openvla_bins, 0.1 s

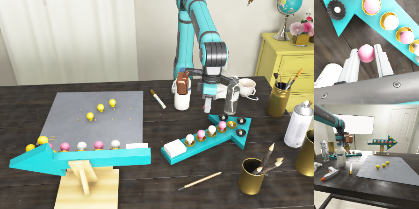R 192 8 1182, 0 80 60, -15 59 -79, 27. Camera 834, 0 -80 -60

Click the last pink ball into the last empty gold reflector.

145 131 128 128 128 128 49
